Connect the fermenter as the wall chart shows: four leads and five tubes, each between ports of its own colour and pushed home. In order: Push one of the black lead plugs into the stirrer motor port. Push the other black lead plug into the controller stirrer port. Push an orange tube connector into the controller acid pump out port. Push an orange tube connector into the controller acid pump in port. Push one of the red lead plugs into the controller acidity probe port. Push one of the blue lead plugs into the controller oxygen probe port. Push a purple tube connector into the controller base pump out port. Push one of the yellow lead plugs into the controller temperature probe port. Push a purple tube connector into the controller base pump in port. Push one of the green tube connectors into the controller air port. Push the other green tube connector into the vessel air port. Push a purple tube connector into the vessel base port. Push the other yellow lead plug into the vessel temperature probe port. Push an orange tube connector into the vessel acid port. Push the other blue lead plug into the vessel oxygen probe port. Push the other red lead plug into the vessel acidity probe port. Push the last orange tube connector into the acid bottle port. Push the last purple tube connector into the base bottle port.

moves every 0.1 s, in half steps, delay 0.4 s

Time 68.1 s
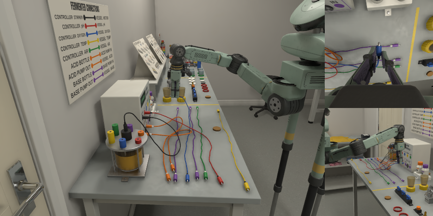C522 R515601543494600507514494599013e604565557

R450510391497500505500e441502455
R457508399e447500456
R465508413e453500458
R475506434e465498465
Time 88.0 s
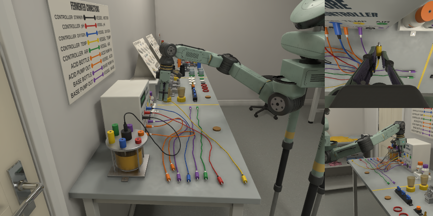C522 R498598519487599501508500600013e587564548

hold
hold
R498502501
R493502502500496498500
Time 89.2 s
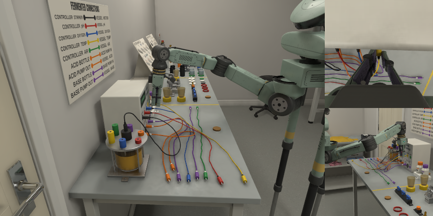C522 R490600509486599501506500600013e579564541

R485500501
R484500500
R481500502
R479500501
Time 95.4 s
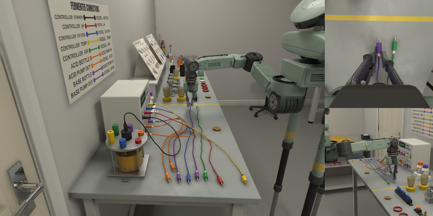C522 R539622562499599515600501495013e629565564

R445496464492416508500e461532499
R443494464493414511500e460530496
R441494463497416514500e462526495
R438496458497418514500
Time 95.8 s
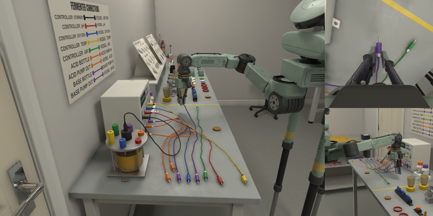C522 R526617553494600506591503541013e618567563

R433500447499426514500
R428506433499436514500
R436516425502460511500e444514476
R454522427501484506500e454508479
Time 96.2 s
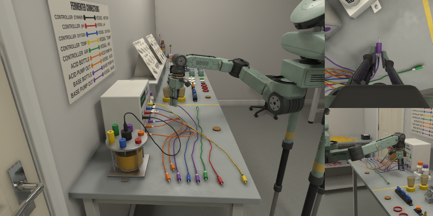C522 R514616545487599496551510585013e609573563

R472522438e469506484
R481520450e476506488
R490512473
R496504491
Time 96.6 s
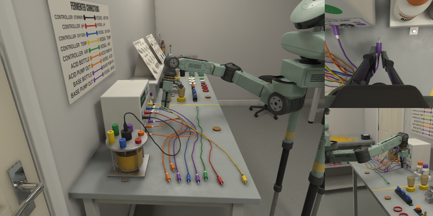C522 R500617533482598488509514599013e597578559

hold
hold
R500502502500500498500
R495502503499498496500
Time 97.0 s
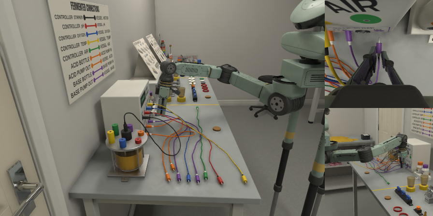C522 R496621523481598488508514599013e592579556

R491502502499496494500
R489502502
R489500502
R487500501
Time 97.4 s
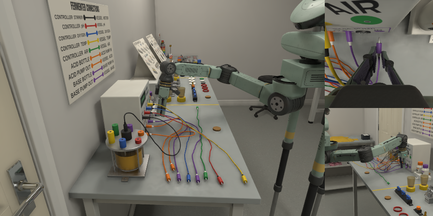C522 R496621523482598488508514599013e592579556

R487500501
R487500501
R489500502
R485500501
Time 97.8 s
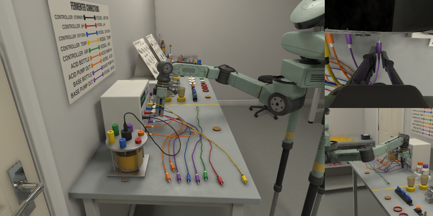C522 R493621523485598487507514599013e588579554

R485502501
R483502502
R485502501
R483502502
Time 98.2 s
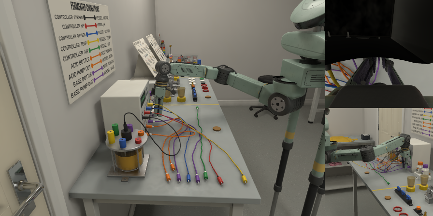C522 R491621523485598487507514599013e586580553

R479502501
R481502502
R500500500
hold
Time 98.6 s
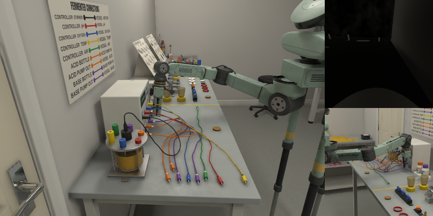C522 R490621524486598487507514599013e584580551

hold
hold
hold
hold
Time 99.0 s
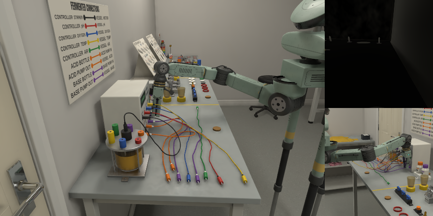C522 R489621524484598487507514599013e584580551

R500500500500500500511
hold
hold
hold
hold
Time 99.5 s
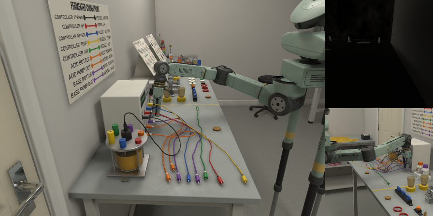C522 R489621524484598488507514599013e584580551

hold
R506486501
R517458504
R541434516500508498500
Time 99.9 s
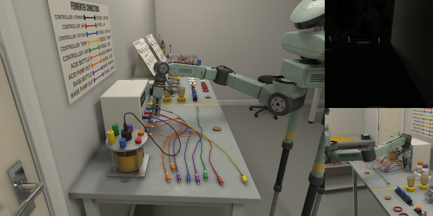C522 R489621524484598487507514599024e585580551

R571430531499522494500e556458526
R597440550500546490500e580454536
R609458559501570486500e592458537
R614474565502590482500e596456529
R612482566504600483500e594454521
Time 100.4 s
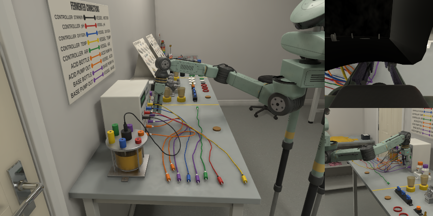C522 R492614525484598488508514599024e587577552

R609492568506606485500e593456514
R609502569507608487500e594460510
R606514573508604492500e593468506
R607528577512596495500e595488508
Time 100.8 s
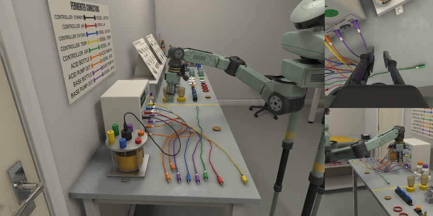C522 R513604536488599495552510585024e605568560

R597544575511578497500e585522516
R578560560507550498500
R549568536502524499500
R524568518
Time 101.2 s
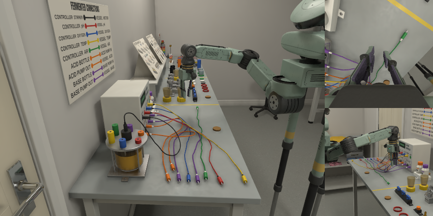C522 R535604550496600506596502529024e625560562

R505550503500502498500
R500528500
hold
hold
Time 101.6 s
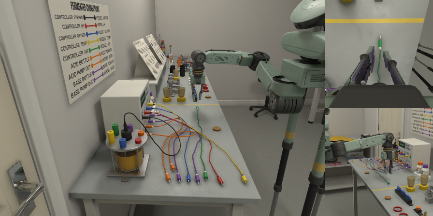C522 R552617562501599512599500488024e641567566

R500510502500498500500
R499522504
R499530504502498500500
R500530502e501508502
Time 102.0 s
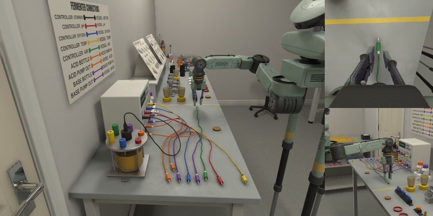C522 R552622563502599512599500488024e641569566

R500526500e504504501
R502522500
R502514500
R500508500498500500476
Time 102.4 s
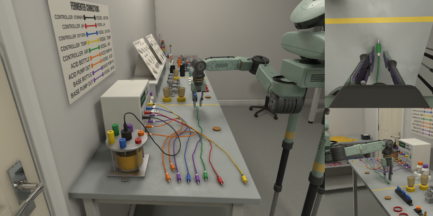C522 R552627563502599513599500489024e641571567

hold
R500502500500500500500
R500502500
hold
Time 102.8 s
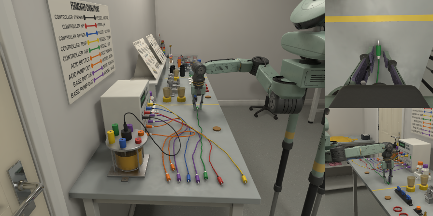C522 R552630563502599513599500489024e641572567

hold
R500496500
R500476500
R498450500500498500500
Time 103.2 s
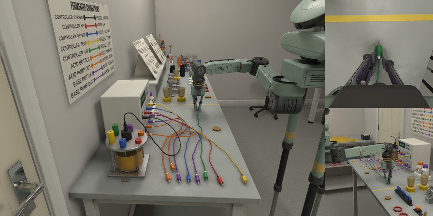C522 R552631563502599512599500489013e641572567

R480430489500492500500
R458424479498480500500e457464490
R434434466497458497500
R423448461496436499500
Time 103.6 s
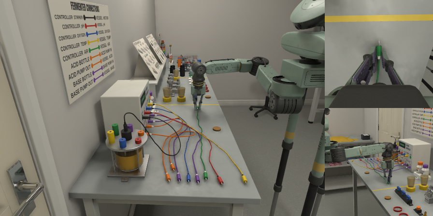C522 R552629563502599513599500489013e641572567

R419462460496424499500
R425468463498422501500e432502490
R430472465498422501500e439500487
R432474465499420504500e441506488
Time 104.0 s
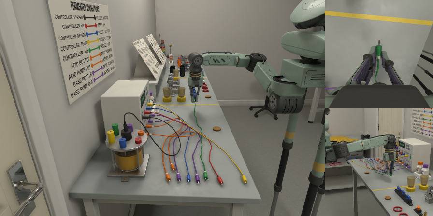C522 R543614558500599511599499510013e629566565

R430476465499420504500e439510487
R426478464501420504500e436508483
R422478458503420505500e429508477
R419480454502426507500e429504470
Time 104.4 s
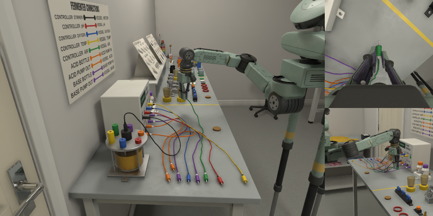C522 R529608552496600508583499555013e619566563

R415480444502438507500e425498463
R420484438503456505500e426494457
R438492432503478503500e440494461
R457498432e453496466
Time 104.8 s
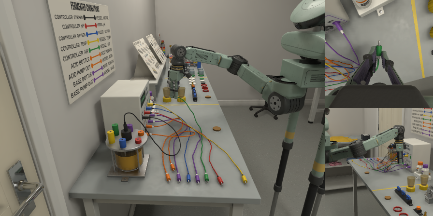C522 R514603544490599503540501591013e605568560

R474502444e472500479
R484502457e481500485
R492502475
hold
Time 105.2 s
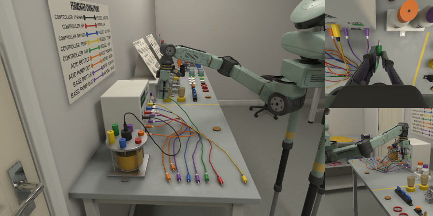C522 R498600532487599501508500600013e590567551

hold
hold
hold
R496500501499498498500
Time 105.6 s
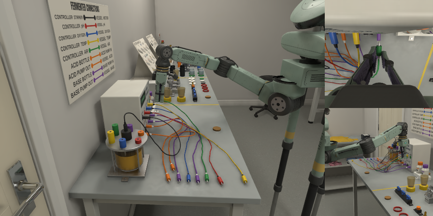C522 R494600522487599501508500600013e585567547

R491500504499494498500
R489500503
R489500502
R487500501
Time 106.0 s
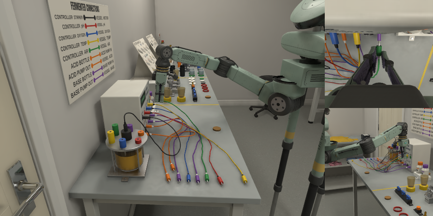C522 R494600522487599501508500600013e585567547

R487500501
R487500501
R489500502
R489500502
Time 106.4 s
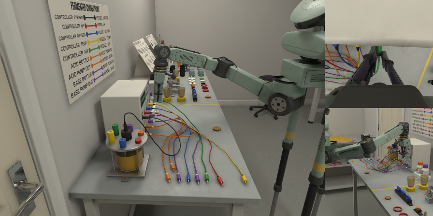C522 R492600523488599500506501600013e583567546

R487500501
R485500501
R484500500
R485500501
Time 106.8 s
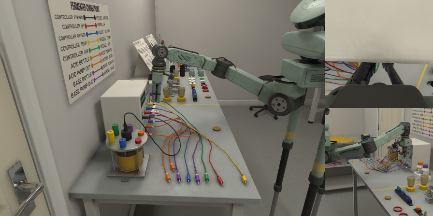C522 R490600523488599500506501600013e581568544

R481502502501500502500
R479502503
R479502501
R477502503
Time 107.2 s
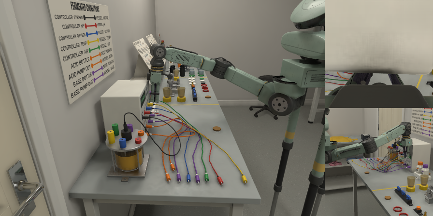C522 R488600523489599500506501600013e579568543

R475502502
R500502500501500504500
hold
hold
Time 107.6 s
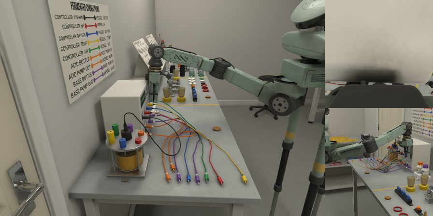C522 R487600523490599500505500600013e577568541

hold
hold
hold
R498500501500502502511
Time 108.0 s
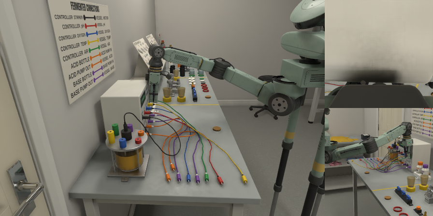C522 R486600523489599501505500600013e577568541

hold
R498500501500500502500
hold
hold
hold
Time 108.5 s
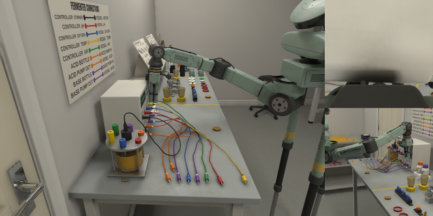C522 R486600523489599501506500600014e577568541

R507486498
R522460495
R553454494500496500500
R589476491500488500500e564490550
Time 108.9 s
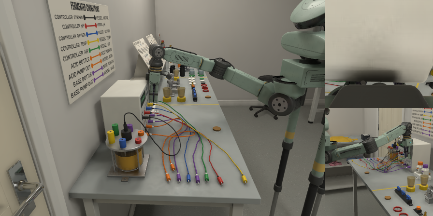C522 R487600524488599501506500600023e577568542

R607504476500478498500e578502560
R609518450501470496500e566512551
R593522422501464496500e538512530
R575520401499460496500e514508512
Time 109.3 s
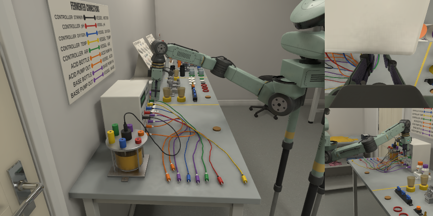C522 R491594523488599501505500600024e581566543

R560518387499456496500
R552516379499452496500
R546516377499450496500e459506476
R540514376499448496500e452502468
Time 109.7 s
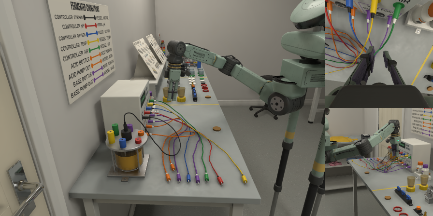C522 R512596514488599500486498599024e594567554

R534514377499448496500e444502460
R531516374499448498500e436508452
R526516375498448500500e434506443
R521516371498448500500e432506434
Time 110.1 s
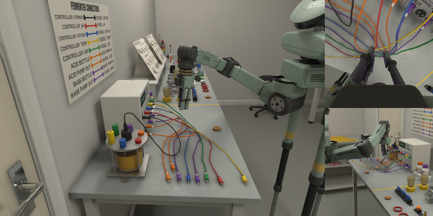C522 R523599490490599497455498589024e590568552

R516516372498450500500e431504426
R513518369498452500500e431506418
R511516371498456501500e435508410
R510516373498460501500e442506406
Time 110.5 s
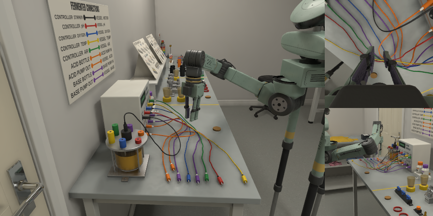C522 R529602465493600494426499567024e578569542

R510516375498464501500e451504406
R507520376498468501500e456504401
R506532388498476501500e464512411
R506550415498486501500e474522436
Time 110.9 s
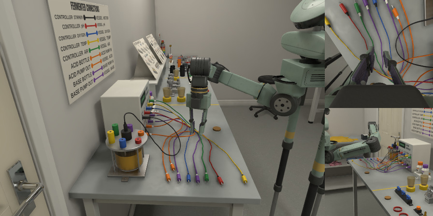C522 R532606438496600492408500538024e564570525

R502560451498494501500e483530467
R501560480e491530494
R499544496
R498520501
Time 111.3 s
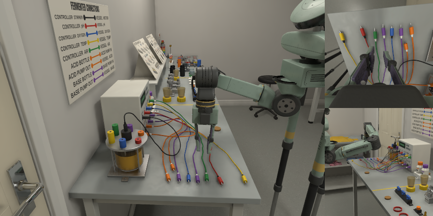C522 R534610413498600491401499516024e554571505

R500504502
hold
hold
R504510501498498500500
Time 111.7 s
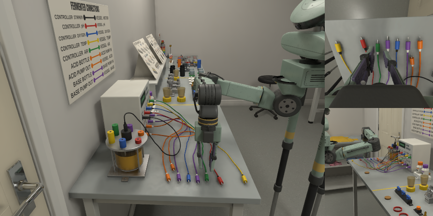C522 R534622407498599490401499513024e552576500

R508522502499496498500
R508530502
R502530500
R500526502
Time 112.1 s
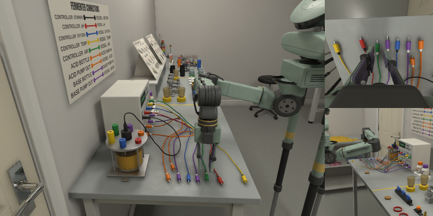C522 R534622407498599489401499513024e552577501

R500522502
R500514500
R500510500500500500476
hold
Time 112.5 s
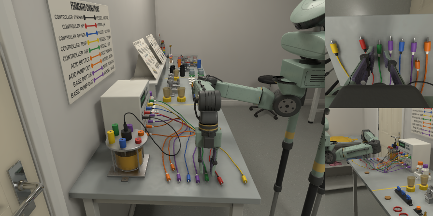C522 R536627407499599489401500512024e551580502

hold
R498502500
hold
hold
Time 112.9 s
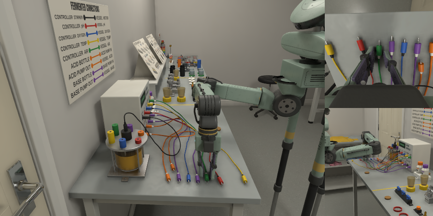C522 R536631407499599489401500512020e551582502

R500496500
R500474500e503480503
R498444501500498502500e506466501
R482416508496490507500e509458504
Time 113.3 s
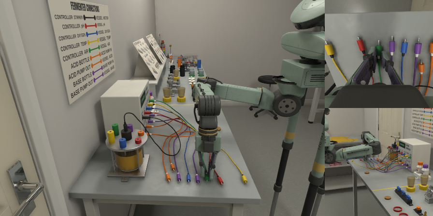C522 R536631407499599489401500512013e551582502

R463408516495480513500e511464513
R443410523494464525500e514472526
R438424528493450537500e517480539
R436432528495444546500e520486546
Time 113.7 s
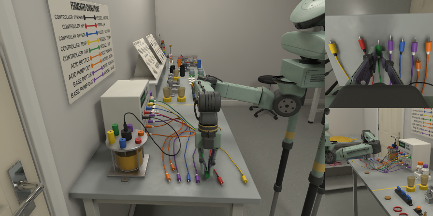C522 R535625407498599488401500511013e552578502

R440438527497442549500e519494548
R445444522500444549500e520496546
R445444522504444552500
R447448522510448554500
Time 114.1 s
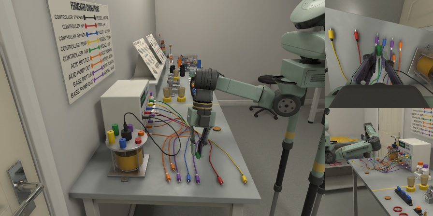C522 R526608411486597482402484488013e554573507

R447452522512450554500
R447456522515452555500e522506544
R447456522517454558500e524506545
R447456522521458559500e523506541
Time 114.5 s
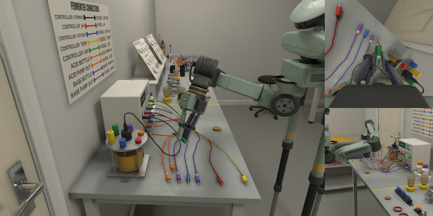C522 R514596416462588472425453453013e558571516

R445458524523462559500e523510541
R442462525527464560500
R440462527528468562500
R438464528530472563500
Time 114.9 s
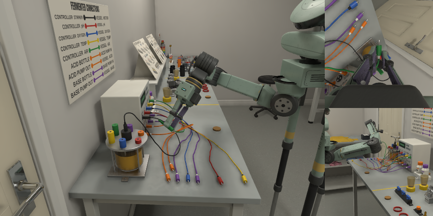C522 R503586421442573464469439428013e563572525

R433466531533476561500
R424466535534480562500
R414470539534486562500e512514519
R404480539528490556500
